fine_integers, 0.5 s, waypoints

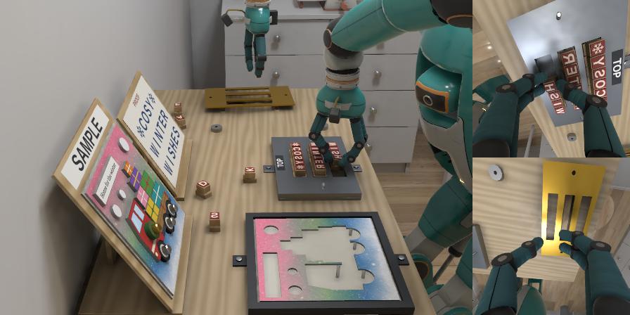R 469 -253 954, 1 0 -100, -1 -100 0, 24, tips 0 -21 146, 12 20 147, -12 20 147. L 389 86 888, -1 1 -100, 85 -53 -2, 15, tips 0 16 146, 12 -14 146, -12 -17 147. Base. Camera 759 965 1408, -17 -86 -49, -98 20 -1
46905,-25292,95372,-31390,203,-95,2390,0,-2112,14589,1152,1985,14665,-1152,1991,14654,38879,8637,88780,-27346,-15110,86,1451,0,1599,14580,1152,-1428,14621,-1151,-1696,14685,0,0,0

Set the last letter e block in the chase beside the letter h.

47101,-25331,95372,-31379,161,-113,2891,0,-2397,14583,1152,2295,14662,-1152,2296,14652,38879,8637,88980,-27321,-15123,152,2049,0,1858,14581,1152,-1678,14621,-1152,-1944,14684,-35,6,-3
